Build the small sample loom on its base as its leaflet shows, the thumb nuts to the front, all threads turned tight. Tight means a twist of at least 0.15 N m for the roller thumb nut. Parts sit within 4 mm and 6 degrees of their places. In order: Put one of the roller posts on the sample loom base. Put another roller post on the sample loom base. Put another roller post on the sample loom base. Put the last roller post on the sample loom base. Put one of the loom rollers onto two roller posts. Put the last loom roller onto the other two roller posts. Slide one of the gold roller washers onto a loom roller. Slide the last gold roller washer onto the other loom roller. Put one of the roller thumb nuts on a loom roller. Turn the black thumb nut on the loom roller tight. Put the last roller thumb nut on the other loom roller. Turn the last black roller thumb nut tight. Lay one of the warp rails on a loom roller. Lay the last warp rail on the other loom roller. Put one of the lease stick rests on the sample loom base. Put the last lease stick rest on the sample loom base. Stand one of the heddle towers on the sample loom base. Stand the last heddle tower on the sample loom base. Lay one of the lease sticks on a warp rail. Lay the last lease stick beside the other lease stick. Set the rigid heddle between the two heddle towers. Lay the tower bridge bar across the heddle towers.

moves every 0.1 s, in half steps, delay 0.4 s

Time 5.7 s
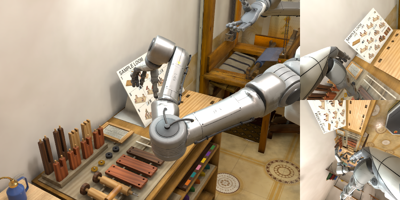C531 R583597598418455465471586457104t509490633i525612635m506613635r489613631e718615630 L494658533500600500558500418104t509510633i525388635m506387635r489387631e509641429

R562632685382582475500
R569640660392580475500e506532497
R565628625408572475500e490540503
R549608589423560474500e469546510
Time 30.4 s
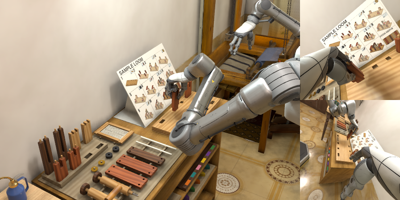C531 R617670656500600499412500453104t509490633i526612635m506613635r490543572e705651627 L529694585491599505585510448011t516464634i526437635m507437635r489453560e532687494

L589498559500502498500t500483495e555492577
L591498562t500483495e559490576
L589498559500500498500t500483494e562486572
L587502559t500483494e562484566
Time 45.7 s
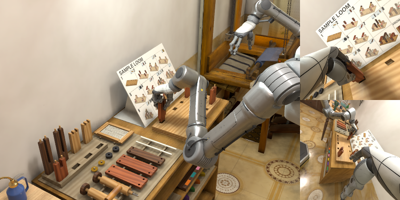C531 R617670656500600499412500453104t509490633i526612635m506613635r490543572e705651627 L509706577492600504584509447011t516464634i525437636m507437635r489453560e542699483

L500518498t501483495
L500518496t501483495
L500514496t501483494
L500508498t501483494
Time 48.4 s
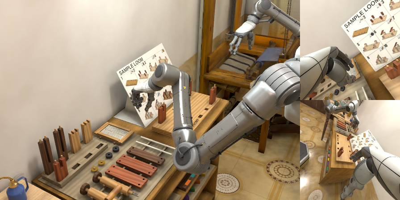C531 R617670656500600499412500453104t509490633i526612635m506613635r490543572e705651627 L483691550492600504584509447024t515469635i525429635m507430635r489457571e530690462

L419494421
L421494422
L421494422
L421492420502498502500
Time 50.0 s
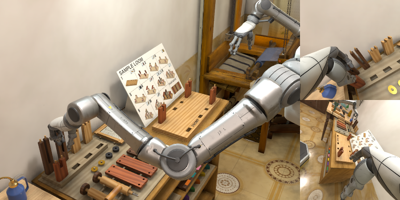C531 R617670656500600500412500453104t509490633i526612635m506613635r490543572e705651627 L414689485491599507584512448024t515469635i525429635m507430635r489457572e517665435

L504560502
L504550500
L504534500
L504514500
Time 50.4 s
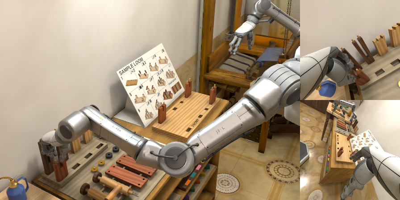C531 R617670656500600500412500453104t509490633i526612635m506613635r490543572e705651627 L410702482490599506584512448024t515469635i525429635m507430635r489457572e518669438

hold
hold
hold
hold
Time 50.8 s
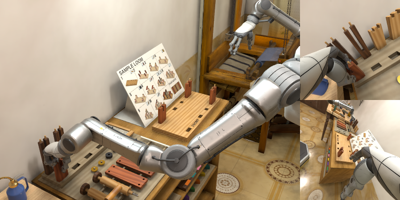C531 R617670656500600500412500453104t509490633i526612635m506613635r490543572e705651627 L410712482490599506585512448024t515469635i525429635m507430635r489457572e519672440

hold
L506496503
hold
L504496500
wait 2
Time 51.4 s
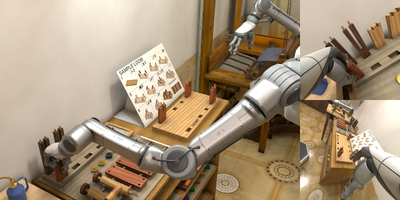C531 R617670656500600500412500453104t509490633i526612635m506613635r490543572e705651627 L410712483490599506584512448024t515469635i525429635m507430635r489457572e519672440

L504496500500498500500t501496500i500502500m500503500
L504494500500496502500t501494500i500504500m500505500
Lm500505500
Lt501495500i500504500m500505500
Lt500499500i500504500m500503500
Li500504500m500500499
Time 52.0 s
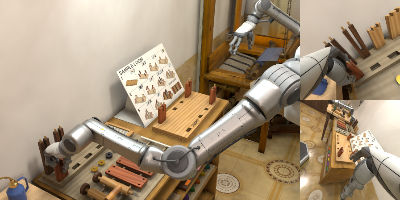C531 R617670656500600500412500453104t509490633i526612635m506613635r490543572e705651627 L410712483490599506585512449021t516468635i525430635m507431635r489457572e520673439

Lt500498499i501500500m500502499
L504494499t501490497i500502499m499505498r500500499
L504478499t502484495i499504498m499508497r500500497
L504458500502500498500t502480493i498508497m499509496
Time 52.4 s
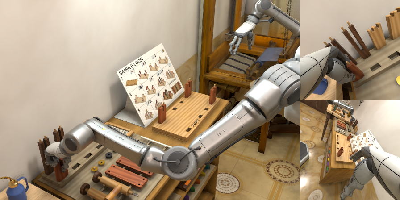C531 R617670656500600500412500453104t509490633i526612635m506613635r490543572e705651627 L410712483489599506585513449014t516465635i525435635m507435636r489457572e520673439

L513438506t502482494r500500497
L527428513500500500500t502482494r500500497
L551434527t501483495r500500497
L575448542t501483495r500500497
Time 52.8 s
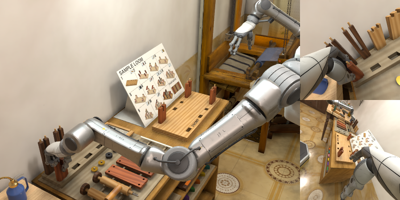C531 R617670656500600500412500453104t509490633i526612635m506613635r490543572e705651627 L410709483489599506585513449012t516463634i526435635m507436635r489457570e519672438

L592472552t501483495r500500497
L598488556t501483494r500499497
L602498559499502496500t501483494r500499497
L602500559t501483494
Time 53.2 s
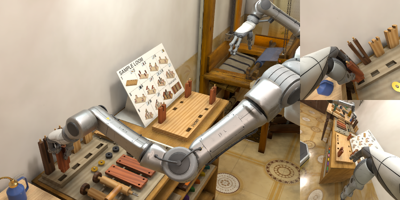C531 R617670656500600499412500453104t509490633i526612635m506613635r490543572e705651627 L418696487489599506585513450011t516463634i525435635m507436635r489456566e522673434

L602500559t501483494r500499498
L602498559t501483494
L603498559t501483494r500499499
L604498557t501483494r499498499
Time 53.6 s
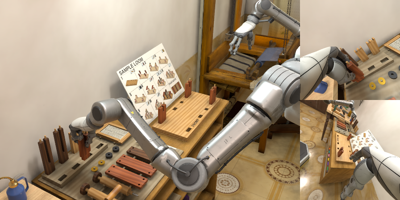C531 R617670656500600499412500453104t509490633i526612635m506613635r490543572e705651627 L438694499489599506585512449011t516462634i525435635m507436635r489456562e529681432

L602498557t501483494
L602498559499502496500t501483494
L602500559t500483494i499508497
L602500559t500483494
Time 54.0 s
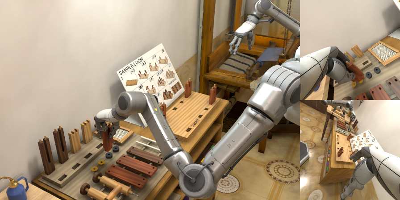C531 R617670656500600500412500453104t509490633i526612635m506613635r490543572e705651627 L459694511489599506585512449011t516462634i525435635m507436635r489454561e535688434

L602498559t500483494
L602498559t500483494m500508497
L602498559t500483494
L602498559t500483494
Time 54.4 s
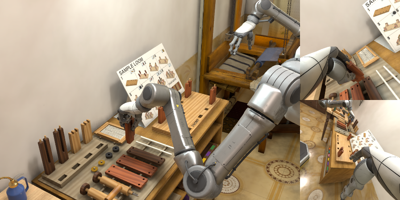C531 R617670656500600500412500453104t509490633i526612635m506613635r490543572e705651627 L477694522490599505585511449011t516462634i525435635m507436635r488453560e538693439

L602498559499502496500t500483494
L602498557t500483494
L602498559t500483494
L600498557t500483494e522514579
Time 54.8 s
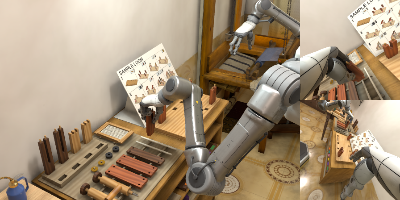C531 R617670656500600500412500453104t509490633i526612635m506613635r490543572e705651627 L501694536491599505585511449011t516462634i525435635m507436635r488453560e542700453

L590502552t500483494
L579506546t500483494e574532582
L564516536t500483494e615546577
L545534524t500483494e600538535
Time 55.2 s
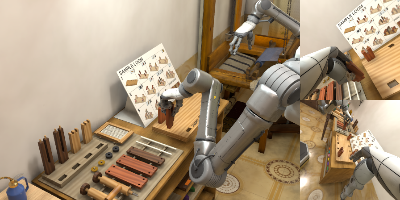C531 R617670656500600500412500453104t509490633i526612635m506613635r490543572e705651627 L519694546492600505585509448011t516462634i525435635m507436635r488453560e546703464

L525542511t500483494
L508526501t500483494
L500508498500500498500t500483494
Lt500483494
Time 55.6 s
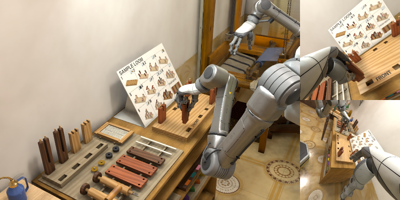C531 R617670656500600499412500453104t509490633i526612635m506613635r490543572e705651627 L537696557493600505585509448011t516462634i525435635m507436635r488453560e565711480

Lt500483494
Lt500483494
Lt500483494
L497498494t500483494
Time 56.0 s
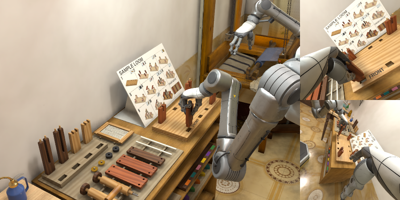C531 R617670656500600500412500453104t509490633i526612635m506613635r490543572e705651627 L539701558493600504585508448011t516462634i525435635m507436635r488453560e568712479

Lt500483494
Lt499483494
Lt499483494
Lt499483494
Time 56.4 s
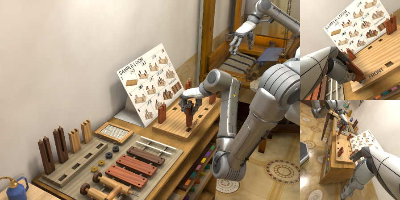C531 R617670656500600499412500453104t509490633i526612635m506613635r490543572e705651627 L539701558493600504585508448011t516462634i525435635m507436635r488453560e567712479

L500500498t499483494
L500506498500502502500t499483494
L500516498498506502500t499483494
L500520498498506502500t499483494
L500522498498504502500t499483494
L500516498t499483494
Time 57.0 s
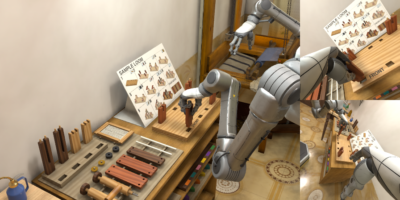C531 R617670656500600499412500453104t509490633i526612635m506613635r490543572e705651627 L539701558493600504585508448011t516462634i525435635m507436635r488453560e567712478

L500510498t499483494
L500508498t499483494
L498510498t499483494
L499512496t499483494
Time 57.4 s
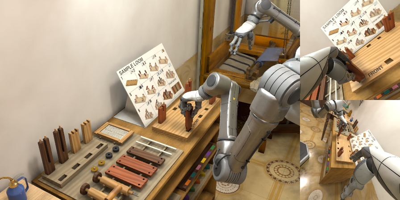C531 R617670656500600499412500453104t509490633i526612635m506613635r490543572e705651627 L539706558492600502583508445011t516462634i525435635m507436635r488453560e568713475

L500516496t499483494
L500520498t499483494
L500520498t499483494
L500512498t499483494
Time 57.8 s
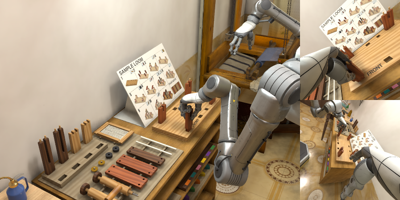C531 R617670656500600499412500453104t509490633i526612635m506613635r490543572e705651627 L539708558492600502583508445011t516462634i525435635m507436635r488453560e569713473

Lt499483494
Lt499483494
Lt499483494
Lt499485495i499507498m499507497
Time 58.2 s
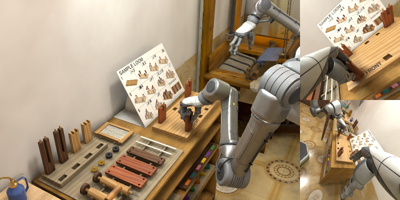C531 R617670656500600499412500453104t509490633i526612635m506613635r490543572e705651627 L539712558492600502583508445011t516462634i525435635m507436635r488453560e570714471

Lt499494498i500503499m500503499
Lt500501500i500499500m500499500
hold
Li500499500m500499500
L500480496t500501500i500499500m500499500
L499452496t500502500i500498500m500498500
L497430494t499507500i500494500m500494500r500501502e472486543
L493422489t499509500i500490501m500491500r501503506
